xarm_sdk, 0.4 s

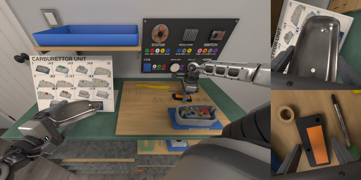R 318 -533 25, 0 0 -100, 72 -70 0, 64. L 446 45 135, 71 -68 -20, -25 3 -97, 89. Base. Head -33 40. Camera 112 -46 449, 64 -42 -64, -54 -84 0
right.set_servo_cartesian([318.5, -533.3, 25.2, -180.0, 0.1, 45.7])
right.set_gripper_position(495)
left.set_servo_cartesian([446.0, 45.0, 135.0, -101.9, -8.7, -131.9])
left.set_gripper_position(688)
base.move(0.0, 0.0, 0.0)
head.move(-33.0, 40.0)

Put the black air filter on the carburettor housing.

right.set_servo_cartesian([317.9, -533.9, 26.3, -180.0, 0.1, 45.7])
right.set_gripper_position(463)
left.set_servo_cartesian([445.9, 45.0, 135.3, -101.8, -8.7, -131.9])
left.set_gripper_position(611)
